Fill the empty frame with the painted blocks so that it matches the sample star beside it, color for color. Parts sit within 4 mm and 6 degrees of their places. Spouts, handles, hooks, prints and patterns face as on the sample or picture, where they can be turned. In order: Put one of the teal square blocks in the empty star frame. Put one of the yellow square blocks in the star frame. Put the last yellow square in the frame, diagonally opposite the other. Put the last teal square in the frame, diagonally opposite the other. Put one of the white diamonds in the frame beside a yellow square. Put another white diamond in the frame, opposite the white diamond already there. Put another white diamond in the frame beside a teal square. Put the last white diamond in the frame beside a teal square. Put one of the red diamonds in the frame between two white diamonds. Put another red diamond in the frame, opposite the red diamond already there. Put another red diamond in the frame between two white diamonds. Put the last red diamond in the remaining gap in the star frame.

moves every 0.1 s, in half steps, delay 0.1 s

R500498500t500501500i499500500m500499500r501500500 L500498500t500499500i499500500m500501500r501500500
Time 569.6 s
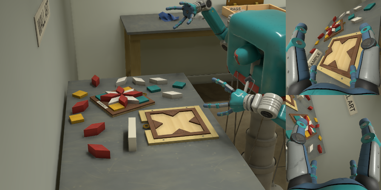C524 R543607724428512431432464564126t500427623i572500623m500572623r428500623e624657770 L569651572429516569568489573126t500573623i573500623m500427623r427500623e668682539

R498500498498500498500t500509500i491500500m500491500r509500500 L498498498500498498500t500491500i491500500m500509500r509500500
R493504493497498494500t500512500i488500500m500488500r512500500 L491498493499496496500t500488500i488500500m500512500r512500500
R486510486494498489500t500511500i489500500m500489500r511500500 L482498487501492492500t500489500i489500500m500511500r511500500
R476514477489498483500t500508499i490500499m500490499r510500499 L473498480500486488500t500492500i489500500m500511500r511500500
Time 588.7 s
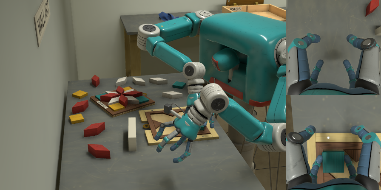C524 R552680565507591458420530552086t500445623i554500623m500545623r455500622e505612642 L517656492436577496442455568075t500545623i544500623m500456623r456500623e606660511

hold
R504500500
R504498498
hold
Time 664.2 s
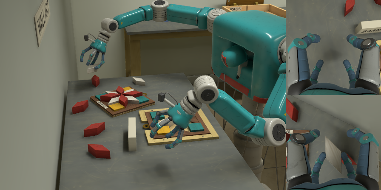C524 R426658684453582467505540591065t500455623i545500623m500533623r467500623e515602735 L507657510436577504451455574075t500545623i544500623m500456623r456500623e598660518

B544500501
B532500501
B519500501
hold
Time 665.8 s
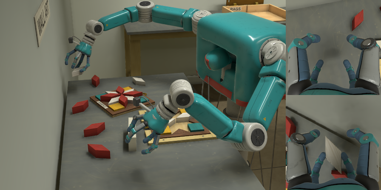C524 R417658675455582465502540591065t500455623i545500623m500533623r467500623e503602731 L494656505436577504451455574075t500545623i544500623m500456623r456500623e584660513

R564502448500484500500
R576504437500482500500
R580502435500482500500
R582502433500480500500
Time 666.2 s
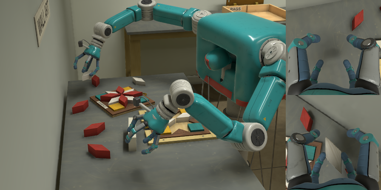C524 R432659662459582459490540591065t500455623i545500623m500533623r467500623e504600734 L494656505436577504451455574075t500545623i544500623m500456623r456500623e584660513

R582504433500480500500
R582506433500480500500
R582506435500480500500e494494488
R582504435500480500500
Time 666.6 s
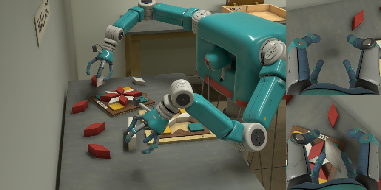C524 R450661647466582454476540589065t500455623i545500623m500533623r467500623e504599733 L494656505436577504451455574075t500545623i544500623m500456623r456500623e584660513

R580502433500480500500
R580504433500480500500
R582504433500480500500
R582504433500480500500
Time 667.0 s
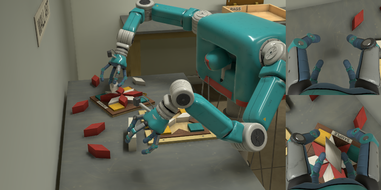C524 R465662634472582450465540585065t500455623i545500623m500533623r467500623e502600729 L494656505436577504451455574075t500545623i544500623m500456623r456500623e584660513

R582504433500480500500e479508455
R582504433500480500500e478506453
R582504435500480500500e478512447 L500498502
R582506435500480498500e478516443
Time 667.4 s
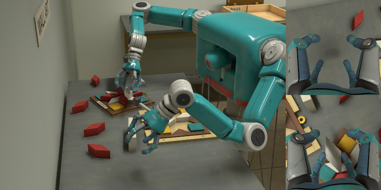C524 R485664617481582446451540578065t500455623i545500623m500533623r467500623e496602717 L494656505436577504451455574075t500545623i544500623m500456623r456500623e584660513

R580504433498480500500e482514435
R582506435500480500500
R582502435500480500500
R582504435500480500500
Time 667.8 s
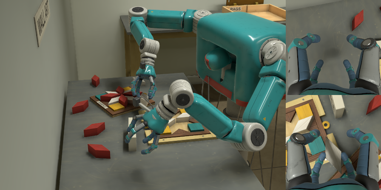C524 R503665603489582444440540569065t500455623i545500623m500533623r467500623e492606702 L494656505436577504451455574075t500545623i544500623m500456623r456500623e584660513

R582504433500480500500
R582504433500480500500
R582504433498480500500e505510412
R580504435498480500500
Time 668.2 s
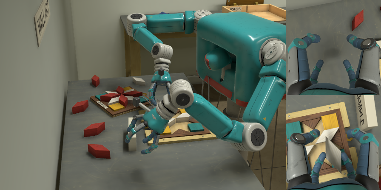C524 R521667588498582442430540559065t500455623i545500623m500533623r467500623e492609684 L494656505436577504451455574075t500545623i544500623m500456623r456500623e584660513

R578504439500482500500
R572506444500482500500
R559512454500484500500
R543522467500488500500
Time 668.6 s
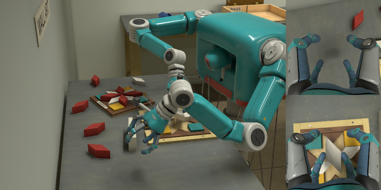C524 R536669576506582443423540550065t500455623i545500623m500533623r467500623e496612667 L494656505436577504451455574075t500545623i544500623m500456623r456500623e584660513

R525524481500492500500
R512520494500494500500
R504510500
R502502500
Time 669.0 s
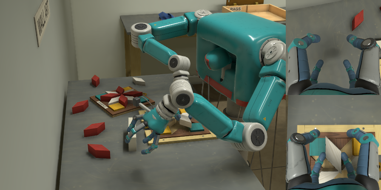C524 R539674573508582443421540546065t500455623i545500623m500533623r467500623e497615664 L494656505436577504451455574075t500545623i544500623m500456623r456500623e584660513

hold
hold
R500498504
R498500504
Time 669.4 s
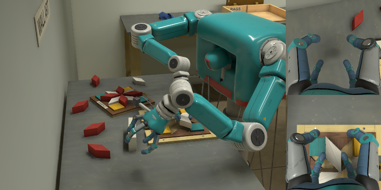C524 R539674573508582443421540546065t500455623i545500623m500533623r467500623e497615664 L494656505436577504451455574075t500545623i544500623m500456623r456500623e584660513

R496500504502500500500
R498500504
R500502502
R500504502
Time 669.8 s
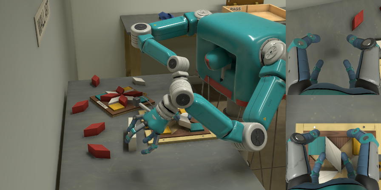C524 R538675574509582444421540547065t500455623i545500623m500533623r467500623e497615664 L494656505436577504451455574075t500545623i544500623m500456623r456500623e584660513

R500506502
R500510500
R502512500
R502512500
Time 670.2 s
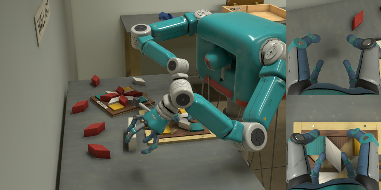C524 R538677574509582444421540547065t500455623i545500623m500533623r467500623e497617664 L494656505436577504451455574075t500545623i544500623m500456623r456500623e584660513

R502508498
R504502498
R504500498
hold
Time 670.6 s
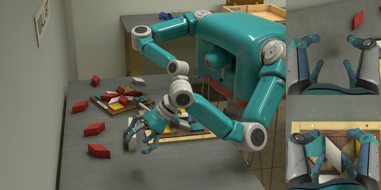C524 R539679573509582444421540546065t500455623i545500623m500533623r467500623e497618664 L494656505436577504451455574075t500545623i544500623m500456623r456500623e584660513

hold
R502498500
hold
hold
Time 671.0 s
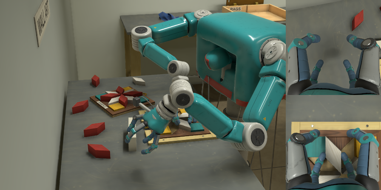C524 R539679573509582444421540546065t500455623i545500623m500533623r467500623e497618664 L494656505436577504451455574075t500545623i544500623m500456623r456500623e584660513

Rm500499500r499500500
R502498500m500499500r500500501
Rt500499500i501500500m500501500r499500500
Rt500497500i503500500m500502500r499500500
